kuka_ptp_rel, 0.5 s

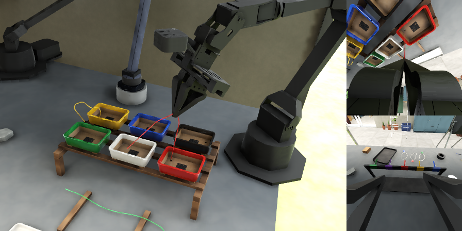R joints -47 -59 154 56 60 99, 279 -491 197, 83 16 -53, 23 -97 6, 66. L joints 35 -30 125 0 58 0, 302 304 211, 38 -26 -89, 57 82 1, 0. Camera 788 524 542, -76 -35 -54, -46 88 8

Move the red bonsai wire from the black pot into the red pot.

L: PTP_REL {A1 -0.01, A2 -1.17, A3 3.74, A4 0.01, A5 -4.45, A6 -0.05}
